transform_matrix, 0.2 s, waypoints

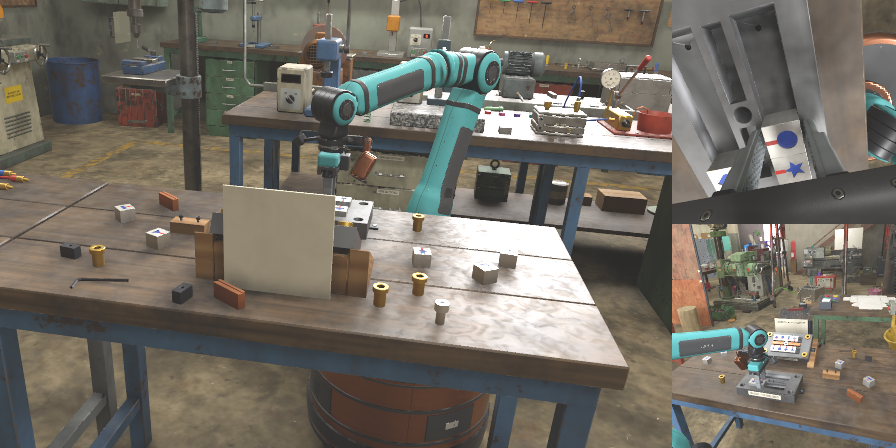R 357 -151 53, 0 0 -100, -98 -20 0, 41. Base. Camera 1651 324 524, -88 -31 -36, -35 94 5
matrix: 0.201 -0.980 -0.003 0.357 -0.980 -0.201 -0.003 -0.151 0.002 0.003 -1.000 0.053; gripper: 0.041
base: 0.000 0.000 0.000

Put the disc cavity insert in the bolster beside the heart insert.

matrix: 0.201 -0.980 -0.004 0.357 -0.980 -0.201 -0.003 -0.151 0.002 0.004 -1.000 0.053; gripper: 0.046
